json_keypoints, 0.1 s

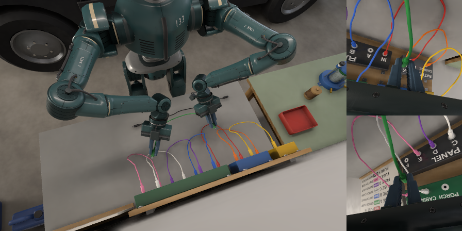R 471 -145 997, 62 -33 -71, 47 88 0, 11. L 420 151 952, 68 17 -71, -23 97 2, 11. Base. Camera 639 -160 1760, -36 17 -92, 31 95 5
{"right": {"points": [396.1, -105.0, 1082.0, 463.5, -158.7, 997.0, 478.3, -130.9, 997.0]}, "left": {"points": [338.4, 129.9, 1037.6, 416.5, 166.1, 952.5, 423.7, 135.4, 951.8]}, "base": [0.0, 0.0, 0.000]}

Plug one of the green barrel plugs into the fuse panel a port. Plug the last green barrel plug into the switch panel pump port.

{"right": {"points": [410.8, -93.9, 1096.0, 485.9, -134.3, 1011.0, 493.2, -115.7, 1010.9]}, "left": {"points": [354.7, 129.1, 1042.8, 437.5, 147.2, 957.3, 439.0, 126.9, 956.9]}, "base": [0.2, 0.0, 0.000]}
